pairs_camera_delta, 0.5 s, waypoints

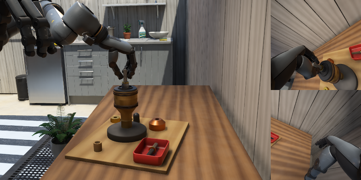R -198 -76 498, 2 97 25, 89 10 -45, 96, tips 17 -13 122, 29 106 123, 6 107 125, -18 107 121. L -35 -49 915, 9 88 47, -95 22 -22, 7, tips 16 -35 123, 25 -61 125, 6 -54 123, -13 -54 121. Base. Camera 398, -2 -97 -25

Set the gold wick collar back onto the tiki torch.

R: position x=+0 y=+0 z=+0 rotation rx=-0.1 ry=+0.0 rz=-0.1 thumb thumb_x=+0 thumb_y=+0 thumb_z=+0 | L: position x=-5 y=-28 z=+7 rotation rx=-1.4 ry=+3.3 rz=+1.2 grip=+38 thumb thumb_x=+1 thumb_y=+19 thumb_z=+1 index index_x=+1 index_y=-17 index_z=+0 middle middle_x=+0 middle_y=-23 middle_z=+2 ring ring_x=-2 ring_y=-24 ring_z=+0 | base forward=+0 left=+0 turn_left=+0.0
